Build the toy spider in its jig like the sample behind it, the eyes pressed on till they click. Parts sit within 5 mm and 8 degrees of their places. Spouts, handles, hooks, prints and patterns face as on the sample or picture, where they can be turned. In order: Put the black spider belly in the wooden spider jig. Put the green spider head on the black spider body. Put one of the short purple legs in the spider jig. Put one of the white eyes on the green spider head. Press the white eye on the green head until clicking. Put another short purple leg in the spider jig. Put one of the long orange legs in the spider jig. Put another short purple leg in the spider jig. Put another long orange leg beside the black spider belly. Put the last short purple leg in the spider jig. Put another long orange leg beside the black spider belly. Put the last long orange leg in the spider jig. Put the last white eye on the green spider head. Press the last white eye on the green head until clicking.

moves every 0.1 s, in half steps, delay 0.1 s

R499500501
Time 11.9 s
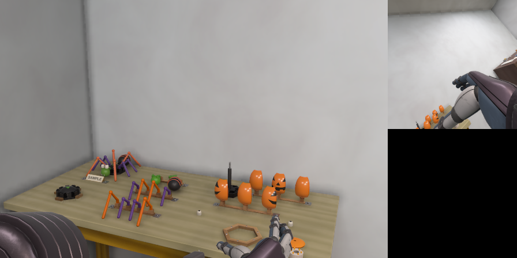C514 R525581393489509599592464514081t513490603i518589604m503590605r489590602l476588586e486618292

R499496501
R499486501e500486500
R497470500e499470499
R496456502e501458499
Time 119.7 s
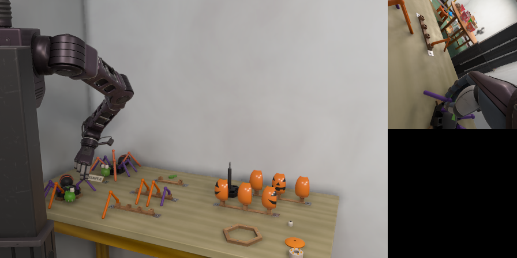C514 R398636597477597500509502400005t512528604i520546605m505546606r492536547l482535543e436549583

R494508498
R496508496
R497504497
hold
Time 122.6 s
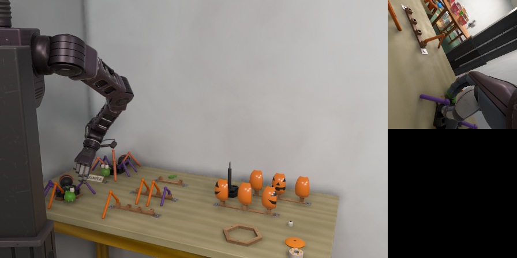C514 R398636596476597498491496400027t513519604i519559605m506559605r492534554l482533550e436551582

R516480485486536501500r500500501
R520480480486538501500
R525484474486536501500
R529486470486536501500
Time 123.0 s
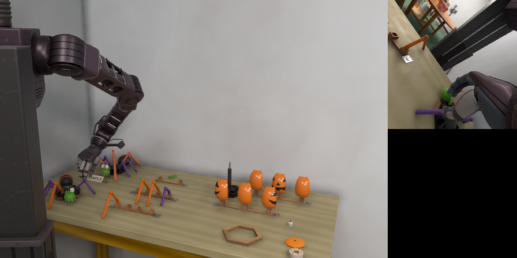C514 R402632593474597495466486407027t513519604i519559605m506559605r492534555l482533550e446549579

R531488468486536501500
R532490467484536500500
R533490465484536500500
R532490467484536500500
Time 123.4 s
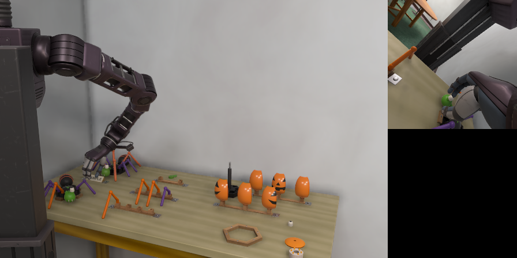C514 R409630587473596492444477421027t513519604i519559605m506559605r492534555l482533550e458548572

R532492467486536498500
R532492467484536497500
R532490467484536497500
R532490467483536498500
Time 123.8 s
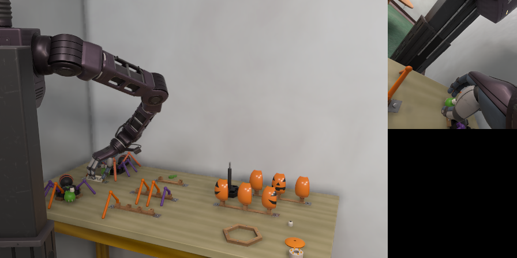C514 R416628580472595489425471441027t513519604i519559605m506559605r492534555l482533550e468546564

R532492467484536497500
R532492467484534497500
R532492467484534497500
R533490468484536497500
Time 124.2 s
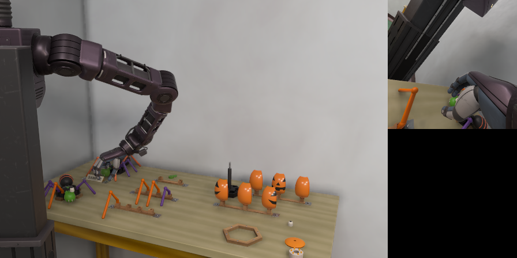C514 R423626573470594485412467466027t513519604i519559605m506559605r492534555l482533550e476543555

R531492468484536497500
R528492471486536495500
R523494475484534494500
R519496479484534494500
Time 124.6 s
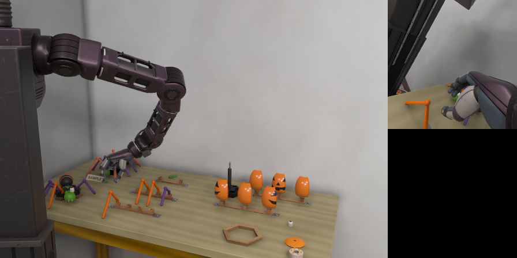C514 R430625567469594483406468493027t513519604i519559605m506559605r492534555l482533550e483540546

R516502479483534495500
R512506481483534495500
R506510484484534494500
R501514487484534494500
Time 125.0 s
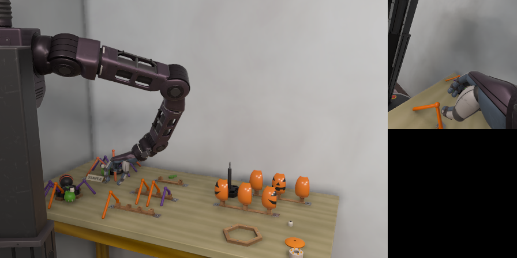C514 R433625563468592479406472520027t513519604i519559605m506559605r492534555l482533550e486537539

R496518489484532494500
R494516492488524495500
R496508496496512496500
R497502500499504499500
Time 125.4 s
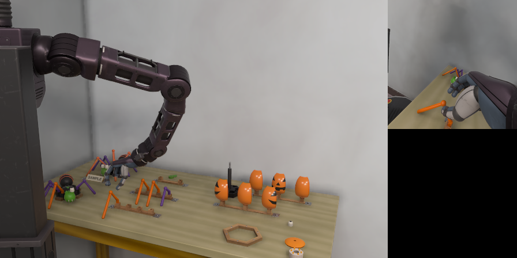C514 R433629561467591477411478541027t513519604i519559605m506559605r492534555l482533550e487538536

hold
hold
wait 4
R496504499
R494512498
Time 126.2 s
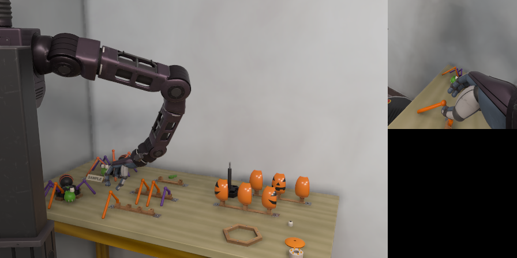C514 R433629561467592477412479542027t513519604i519559605m506559605r492534555l482533550e487538536

R493516496
R491518495
R491518495
R493516496
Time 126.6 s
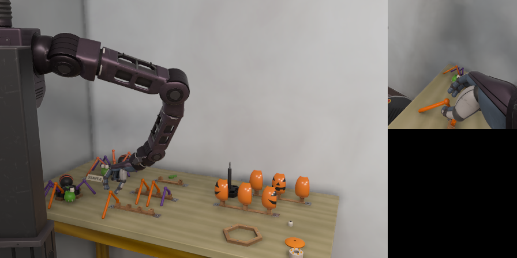C514 R432632560467591477412479542027t513519604i519559605m506559605r492534555l482533550e486540537

hold
hold
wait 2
Rt500505500i500496500m500495500
hold
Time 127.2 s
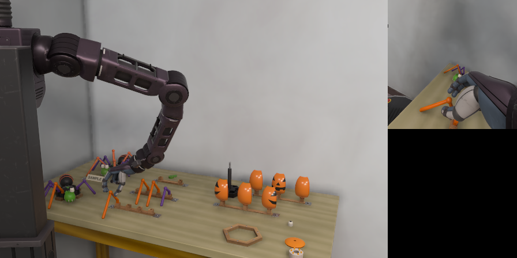C514 R431634560467591477412479542027t513519604i519559605m506559605r492534555l482533550e485542538

Rt500505500i500496500m500495500
Rt500504500i500496500m500494500
Rt500504500i500496500m500495500
Rt500504500i500496500m500494500
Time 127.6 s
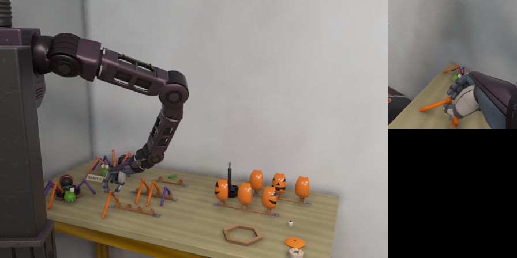C514 R431634560467591477412479542015t513525604i520554605m506552606r492534555l482533550e485542538

Rt500504500i500496500m500494500
Rt500504500i500496500m500494500
Rt500499500i500495500m500499499
Ri500495500
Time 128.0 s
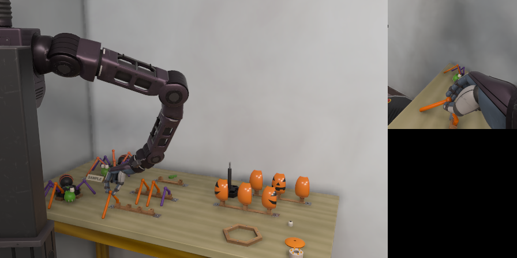C514 R431634560467591477412479542008t513528605i520549605m506547606r492534555l482533550e485542538

Ri500495500
Rt500508498i500499499m499496499
Rt501512497i499499499m499494499r500500498l501500498
Rt500509498i500500499m500496499
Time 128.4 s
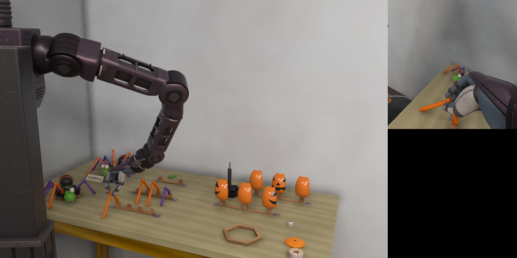C514 R431634560467591477412479542007t513527605i520547606m505546605r492534555l482533550e485542538

Ri499498499m500496498r500500497
R497496500t501508498i499496499m500495498l500500498
R497490500r500500498l500500498
R499484499r500500498l500500498
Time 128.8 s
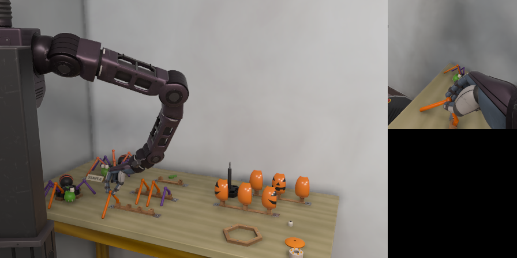C514 R431633560467592477412479541006t513528605i520548606m505547606r492534552l482533548e486542537

R497480497t501509497i500496498m500494497r500500498l500500498
R497478497r500500498
R499474499r500500498l500501498
R497472500
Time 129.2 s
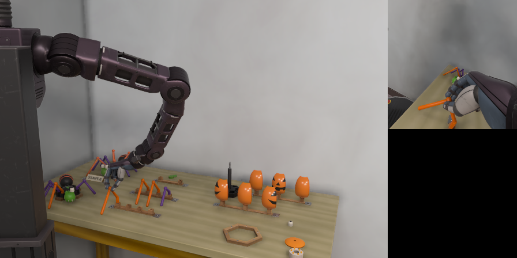C514 R431629559467592477412479542005t514528605i520547605m506546605r492534550l482533545e487539536

R497474500t500510497r500501498
R497482500l500501499
Rl500501499
Rm499494497r499501499l500501499
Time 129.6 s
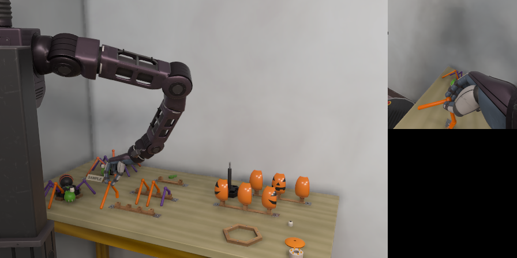C514 R431625559467592477412479542005t514528605i520547605m506546605r492534548l482534544e488535535

hold
R499496499t500511497
R499472499r500501499
R499444501
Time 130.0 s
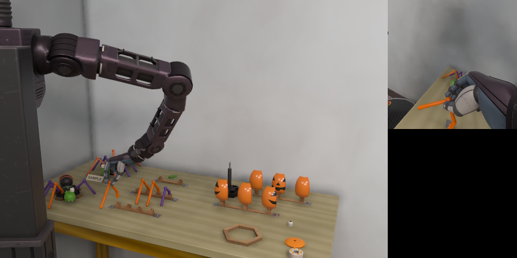C514 R431624559467591477412479542005t514529605i520547605m506546605r491535547l482535543e488535535

R497430500
R499428499
R499428499
R497434500
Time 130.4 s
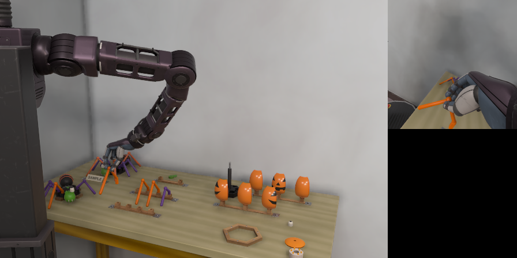C514 R431610559467592477412479542005t514529605i520547605m506546605r492536547l482535543e491527529

R497458500
hold
hold
hold
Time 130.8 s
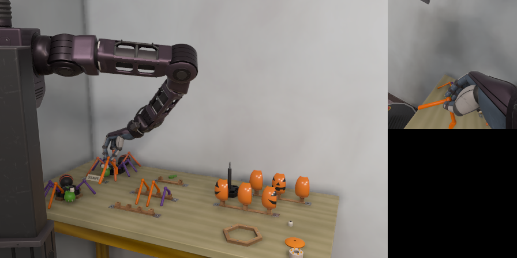C514 R431603559467592477412479542005t514529605i520547605m506546605r492536547l482535543e493522524

hold
B499500500
B491498500
B478495500
B463492499
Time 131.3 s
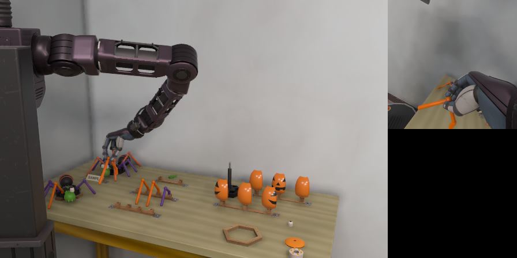C514 R431603559467591476412479542005t514529605i520547605m506546605r492536547l482535543e493522523

R501496487503500500500 B453490499
B448490499
B452490499
B462492499
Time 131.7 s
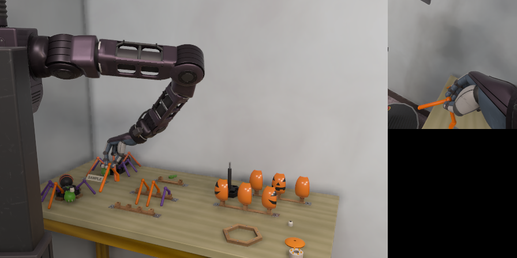C514 R436603540467592477412479542005t514529605i520547605m506546605r492536547l482535543e497522504

Rt499511497m499493497 B477495500
hold
hold
hold
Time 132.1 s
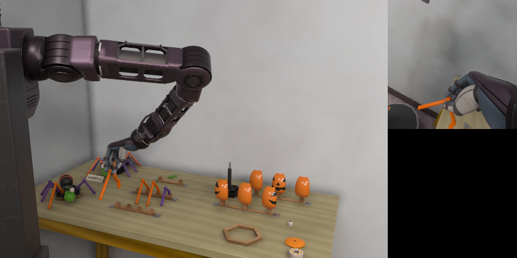C514 R439603528467592478412478542005t513529605i520547605m505546605r492536547l482535543e500522494

hold
hold
hold
R499500499
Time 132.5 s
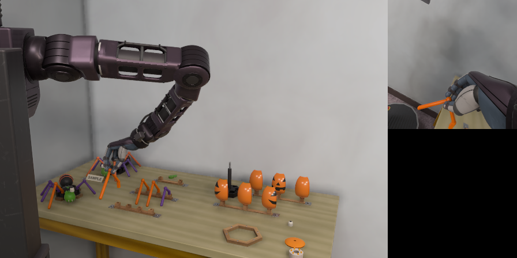C514 R438603530467592477412479542005t513529605i520547605m505546605r492536547l482535543e500522494

hold
hold
hold
R481494518500514500500
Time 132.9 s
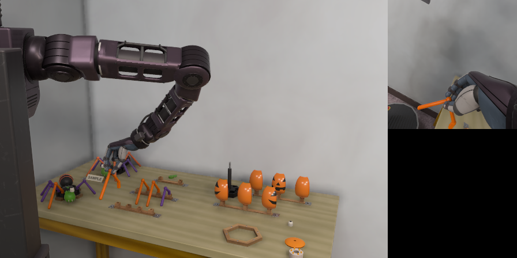C514 R439603530467592477412479542005t513529605i520547605m505546605r492536547l482535543e500522494

R461490538501528501500
R441492557503536500500
R432500568501538499500
R432504568501536499500
